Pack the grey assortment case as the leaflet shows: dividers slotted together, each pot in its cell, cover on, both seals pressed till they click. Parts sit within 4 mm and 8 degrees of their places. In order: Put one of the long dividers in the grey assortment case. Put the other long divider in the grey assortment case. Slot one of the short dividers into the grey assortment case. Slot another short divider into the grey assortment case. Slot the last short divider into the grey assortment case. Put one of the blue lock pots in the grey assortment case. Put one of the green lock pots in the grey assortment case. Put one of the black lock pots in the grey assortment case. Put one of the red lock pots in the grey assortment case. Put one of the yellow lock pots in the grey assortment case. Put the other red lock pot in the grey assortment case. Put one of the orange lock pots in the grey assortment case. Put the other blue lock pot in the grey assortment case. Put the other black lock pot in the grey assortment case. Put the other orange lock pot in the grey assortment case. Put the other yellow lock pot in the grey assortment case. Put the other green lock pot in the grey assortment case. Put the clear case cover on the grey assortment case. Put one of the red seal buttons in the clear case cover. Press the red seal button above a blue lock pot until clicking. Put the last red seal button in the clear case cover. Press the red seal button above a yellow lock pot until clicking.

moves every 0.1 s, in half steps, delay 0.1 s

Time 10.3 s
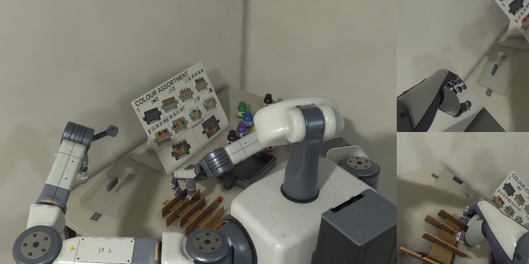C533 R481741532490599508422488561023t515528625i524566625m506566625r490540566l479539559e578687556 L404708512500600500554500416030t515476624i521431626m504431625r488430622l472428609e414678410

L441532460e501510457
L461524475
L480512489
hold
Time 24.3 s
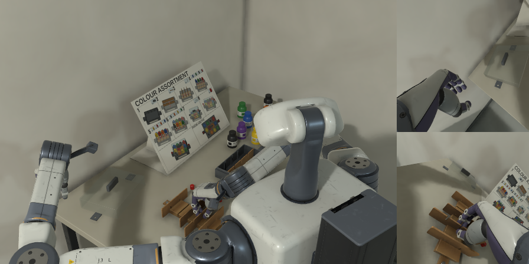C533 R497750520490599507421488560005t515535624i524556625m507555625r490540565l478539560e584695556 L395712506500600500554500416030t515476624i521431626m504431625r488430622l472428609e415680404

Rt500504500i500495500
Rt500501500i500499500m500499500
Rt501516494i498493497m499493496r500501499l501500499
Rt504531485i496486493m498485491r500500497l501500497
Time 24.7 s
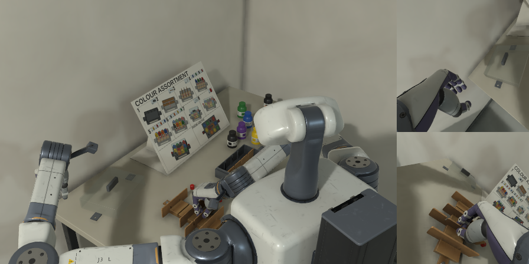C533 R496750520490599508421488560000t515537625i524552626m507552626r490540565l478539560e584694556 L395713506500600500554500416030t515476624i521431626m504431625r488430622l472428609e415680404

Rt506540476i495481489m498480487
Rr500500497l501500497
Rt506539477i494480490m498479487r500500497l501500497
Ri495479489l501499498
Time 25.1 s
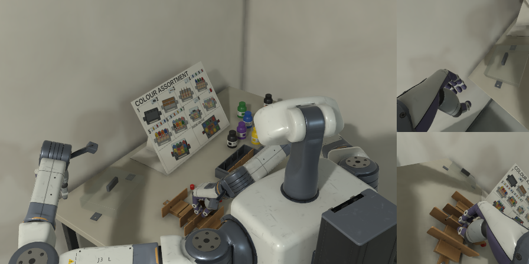C533 R497750520490599508421488560000t515540623i523552625m506551625r490540561l479539556e584694556 L395713506500600500554500416030t515476624i521431626m504431625r488430622l472428609e415680404

hold
Ri494480489
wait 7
R500488500
R500474500
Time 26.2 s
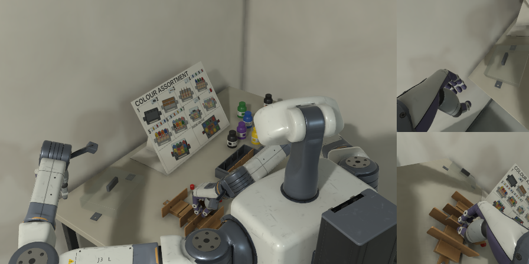C533 R496750520490599508421488560000t515540623i524551625m506551625r491540560l480538555e584693556 L395713506500600500554500416030t515476624i521431626m504431625r488430622l472428609e415680404

R500458500
R503448503
R513436517
R529432537e554450508
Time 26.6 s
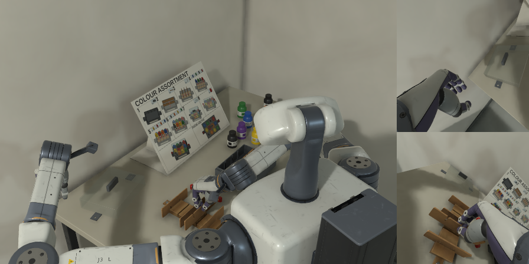C533 R497742521490599508421488560000t515540623i524551625m506551625r491540560l480538555e585690556 L395713506500600500554500416030t515476624i521431626m504431625r488430622l472428609e415680404

R549450566e591456504
R565478586e622476497
R574496601e638486488
R575500603e636490477 Le498498500
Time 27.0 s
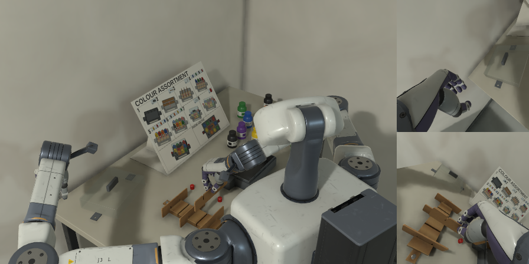C533 R506734533490599508421488560000t515540623i524551625m506551625r491540560l480538555e600683557 L395713506500600500554500416030t515476624i521431626m504431625r488430622l472428609e415680404

R574500601e628492469
R574498601e613490464
R576502601e603492460
R575502603e594496458
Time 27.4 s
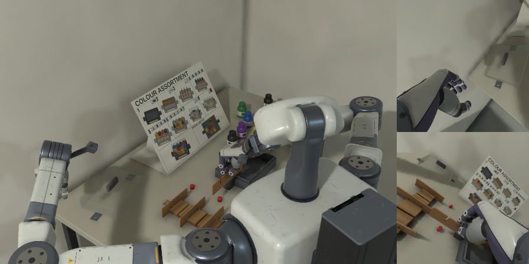C533 R520734552490599508421488560000t515540623i524551625m506551625r491540560l480538555e624681552 L395713506500600500554500416030t515476624i521431626m504431625r488430622l472428609e415679404

R573500603e581496459
R574502601e568494464
R569500595e555496467
R563500586e539498474
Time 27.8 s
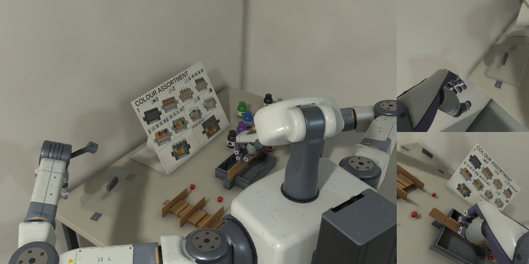C533 R536734574490599507421487560000t515540623i524551625m506551625r491540560l480538555e642680543 L395713506500600500554500416030t515476624i521431626m504431625r488430622l472428609e415679404

R544506561502500500500e524500485
R529512537
R511514515
R505512505
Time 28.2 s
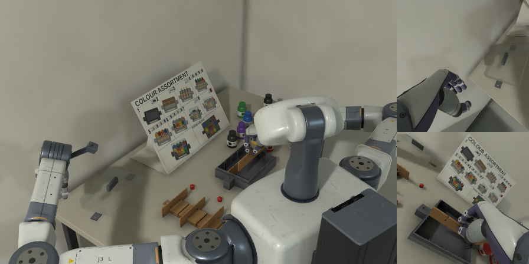C533 R542736583490599508421487560000t515540623i524551625m506551625r491540560l480538555e645680540 L395713506500600500554500416030t515476624i521431626m504431625r488430622l472428609e415679404

hold
R500504500
hold
R498502500
hold
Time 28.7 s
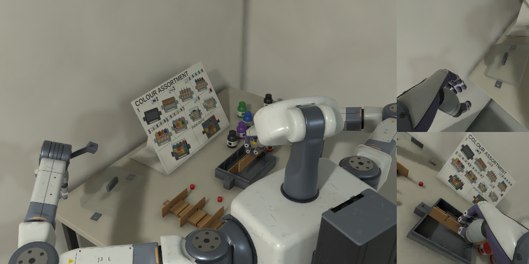C533 R542737583490599508421487560000t515540623i524551625m506551625r491540560l480538555e645680540 L395713506500600500554500416030t515476624i521431626m504431625r488430622l472428609e415679404

hold
hold
hold
R500502498502500498500
R498504498507498497500
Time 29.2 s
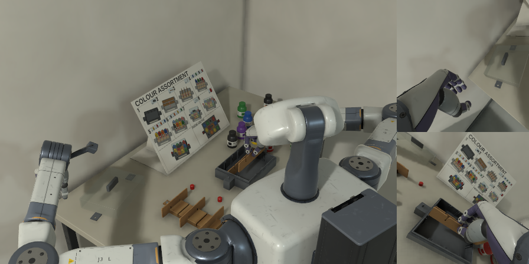C533 R542737583490599508421487560000t515540623i524551625m506551625r491540560l480538555e645680540 L395713506500600500554500416030t515476624i521431626m504431625r488430622l472428609e415679404

R497506495509498496500
R497506497509498496500
R498508498507500497500
R500510500
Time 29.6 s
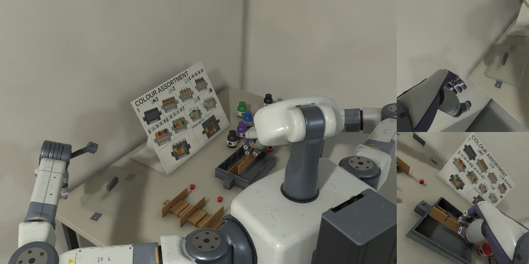C533 R542738583492599514420485558000t515540623i524551625m506551625r491540560l480538555e645681541 L395713506500600500554500416030t515476624i521431626m504431625r488430622l472428609e415679404

R500510500
R500510500
R498508498
R497508495500500502500
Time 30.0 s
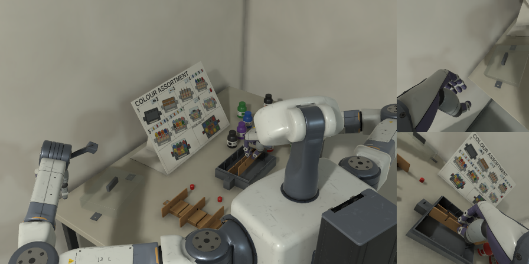C533 R542740583492599514420485558000t515540623i524551625m506551625r491540560l480538555e644681541 L395713506500600500554500416030t515476624i521431626m504431625r488430622l472428609e415679404

R498508498497500503500
R500510500495500505500
R502512502492500506500
R502512502492500506500
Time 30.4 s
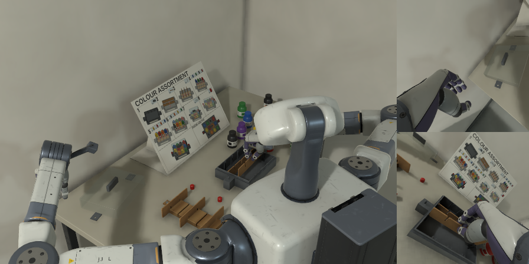C533 R542742582489599512421484559000t515540623i524551625m506551625r491540560l480538555e645682541 L395713506500600500554500416030t515476624i521431626m504431625r488430622l472428609e415679404

R502512502
R502514500
R500514500498500500500
R500514500
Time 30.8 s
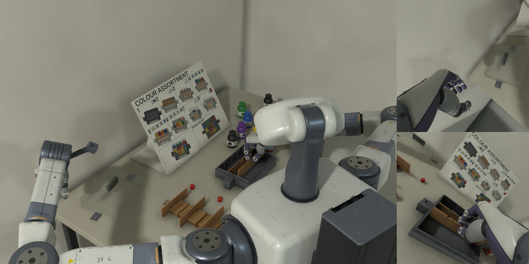C533 R542744583488599510421484559000t515540623i524551625m506551625r491540560l480538555e645682540 L395713506500600500554500416030t515476624i521431626m504431625r488430622l472428609e415679404

R500512500
R500514500
R500514500
R500514500
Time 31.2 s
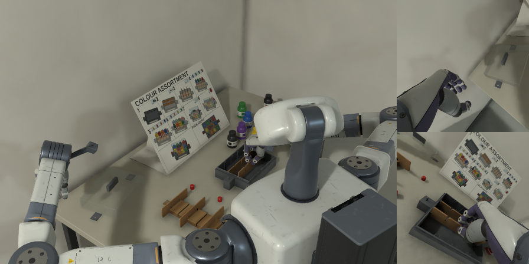C533 R542747583488599509421485559000t515540623i524551625m506551625r491540560l480538555e644683541 L395713506500600500554500416030t515476624i521431626m504431625r488430622l472428609e415679404

R500512500
R500512500
R500512500
R500512500
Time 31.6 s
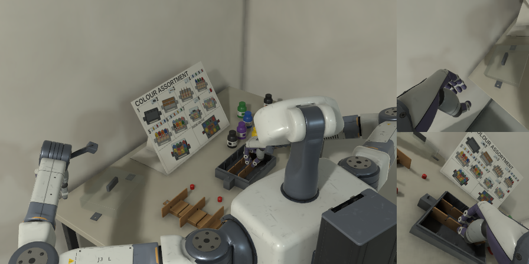C533 R542749583488599509421485559000t515540623i524551625m506551625r491540560l480538555e644684541 L395713506500600500554500416030t515476624i521431626m504431625r488430622l472428609e415679404

R500508500
hold
hold
Rt504530485i495485493m499484491l499500500
Rt501511496i498495498m500494497l499500500
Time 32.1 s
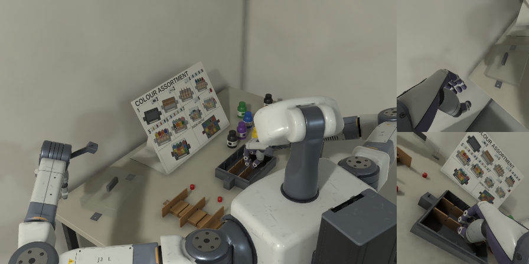C533 R542751583488599509421485559000t515540623i524551625m506551625r491540560l480538555e644684541 L395713506500600500554500416030t515476624i521431626m504431625r488430622l472428609e415679404

Rt500499500i499501500m500501500l501500500
Rt499497500i497504500m500503500l501500500
R500502500t500496500i500505500m500505500
Rt500487500i500514500m500515499r500500502l500500502
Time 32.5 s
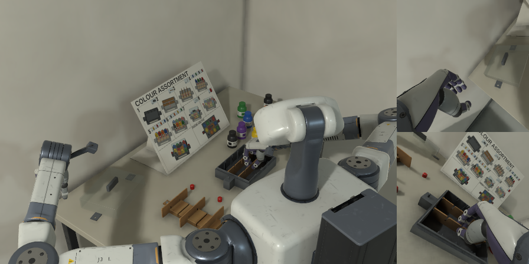C533 R542751583488599509421485559003t515536624i524555625m506554625r491540560l479538555e644684541 L395713506500600500554500416030t515476624i521431626m504431625r488430622l472428609e415679404

Rt500489500i500512500r500501504l500500503
Rt500494500i499508500m500508500
Rr499501503l500501503
Rr499500502l500500501
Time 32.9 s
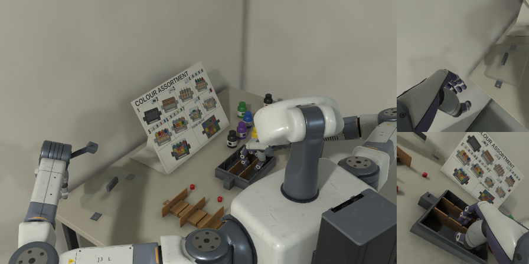C533 R542751583488599509421485559024t515527624i524566625m506567625r490541564l479538558e644684541 L395713506500600500554500416030t515476624i521431626m504431625r488430622l472428609e415679404

Rl500501501
hold
R500498500r500500501l500501501
R500488500
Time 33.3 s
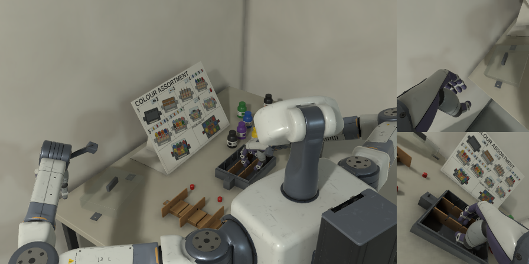C533 R542751583488599509421485559024t515527624i524566625m506566625r490540565l479539559e644684541 L395713506500600500554500416030t515476624i521431626m504431625r488430622l472428609e415679404

R498472500
R495444495
R487422485e504476499
R464426461e487474511
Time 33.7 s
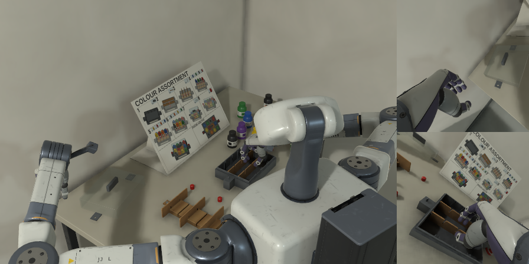C533 R541744582488599509421485559024t515527624i524566625m506566625r490541566l478539560e644683541 L395713506500600500554500416030t515476624i521431626m504431625r488430622l472428609e415679404

R440452437e466484525
R422478419
R417492414
R415498411498500500500
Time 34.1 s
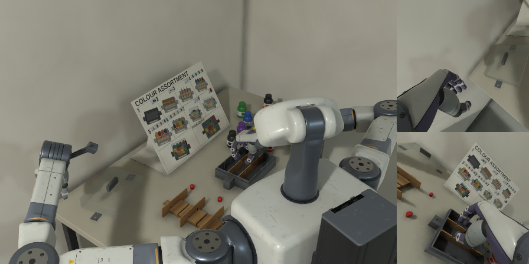C533 R528735568488599509421485559024t515527624i524566625m506566625r490541566l478539560e636680546 L395713506500600500554500416030t515476624i521431626m504431625r488430622l472428609e415680404

R417500412
R415500411
R415502411500500498500e387502538
R416502409
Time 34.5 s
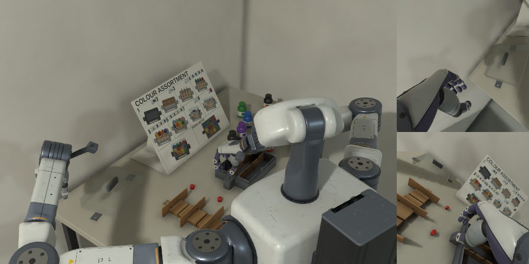C533 R514735553488599508421486559024t515527624i524566625m506566625r490541566l478539560e624682552 L395713506500600500554500416030t515476624i521431626m504431625r488430622l472428609e415680404

R415500411
R418500410498500500500
R419504414e374510506
R431522425e386516497
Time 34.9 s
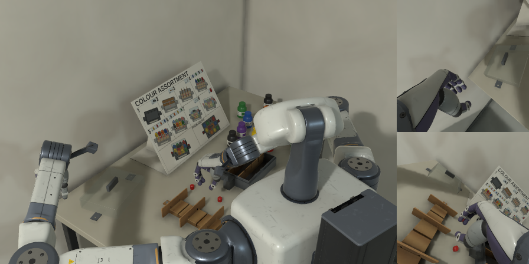C533 R497735534489599508421487560024t515527624i524566625m506566625r490541566l478539560e594684557 L395713506500600500554500416030t515476624i521431626m504431625r488430622l472428609e415680404

R444540440
R467548464
R485540484500500500500
R498526498
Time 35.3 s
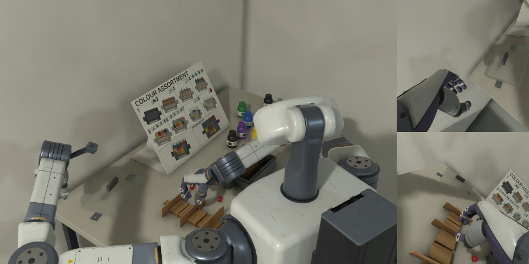C533 R489742526490599508421487560024t515527624i524566625m506566625r490541566l478539560e582688556 L395713506500600500554500416030t515476624i521431626m504431625r488430622l472428609e415679404

R502514500
hold
hold
R500500502
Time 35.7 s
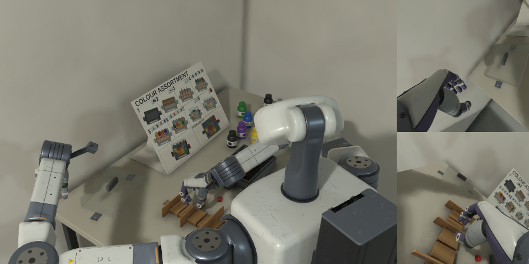C533 R489745526490599508421487560024t515527624i524566625m506566625r490541566l478539560e582690556 L395713506500600500554500416030t515476624i521431626m504431625r488430622l472428609e415679404

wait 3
R500510500t500503500i500496500m500495500
R498522500
R500530500t500503501i500495500m500495500
R500528500t499503501i500495500m500495500
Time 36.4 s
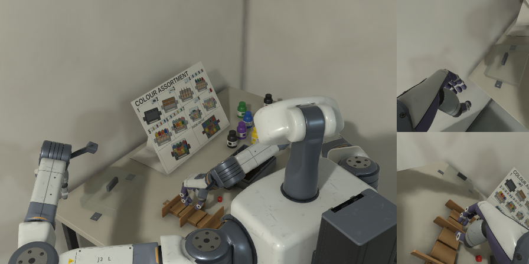C533 R489747526490599508421487560019t516529624i524563625m506563625r490541566l478539560e582691556 L395713506500600500554500416030t515476624i521431626m504431625r488430622l472428609e415679404

R500520500t499503500i500495500m500495500
Rt500505500i500495500m500495500
Rt500506500i500495500m500495500
Ri500495500m500495500
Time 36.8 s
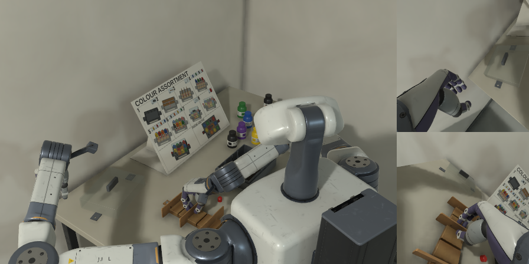C533 R489750526490599508421487560008t515534625i524557625m506556626r490541566l478539560e582694555 L395713506500600500554500416030t515476624i521431626m504431625r488430622l472428609e415679404

Rt500505500i500495500m500495500
Rt500506500i500496500
Rt501509497i499496499m500496498
Rt503525489i497489495m499489493r500500497l501500498
